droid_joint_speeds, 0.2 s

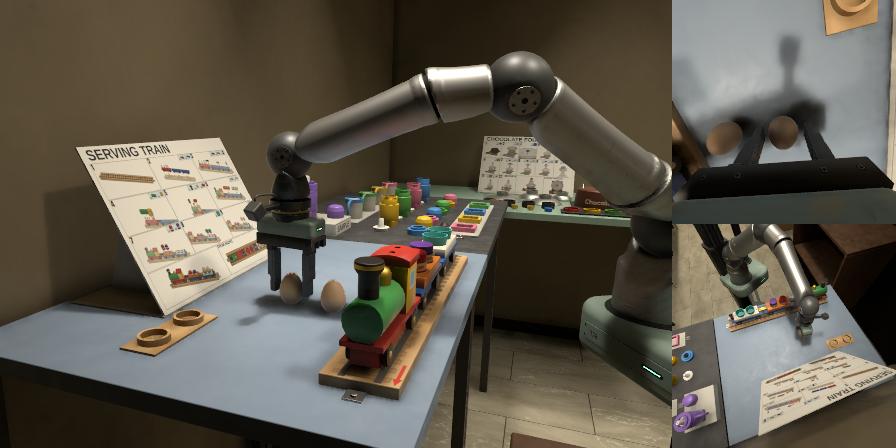R joints -10 51 -34 69 27 68 104, 674 -96 31, 0 0 -100, 78 -63 0, 55. Torso joints 394. Camera 742 759 318, -16 -97 -20, -99 16 1

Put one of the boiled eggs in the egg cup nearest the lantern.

[-0.01, -0.03, 0.01, 0.06, 0.00, -0.08, -0.06, 0.67, 0.000]
